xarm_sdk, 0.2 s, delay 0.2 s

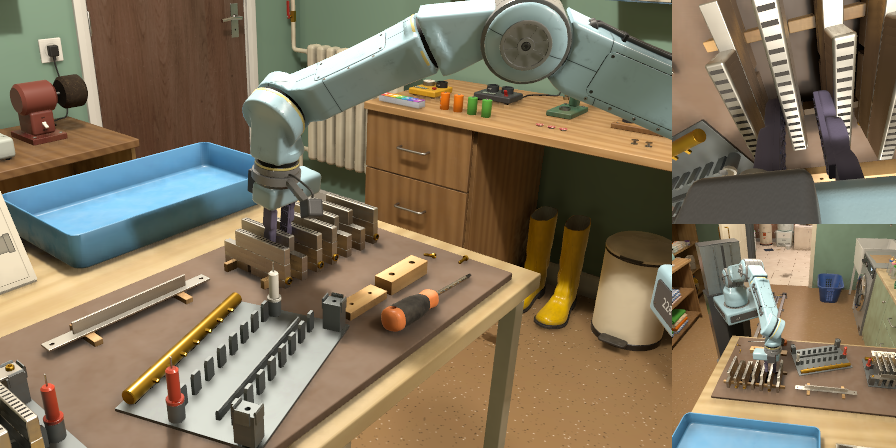R 752 -105 70, 9 -7 -99, -62 -79 0, 21. Base. Camera 616 791 476, 4 -92 -40, -100 -5 1
arm.set_servo_cartesian([751.9, -104.9, 69.7, 179.9, -6.9, -38.0])
arm.set_gripper_position(253)
base.move(0.0, 0.0, 0.0)

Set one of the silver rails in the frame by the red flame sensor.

arm.set_servo_cartesian([752.7, -104.7, 68.8, 179.9, -6.9, -37.9])
arm.set_gripper_position(5)
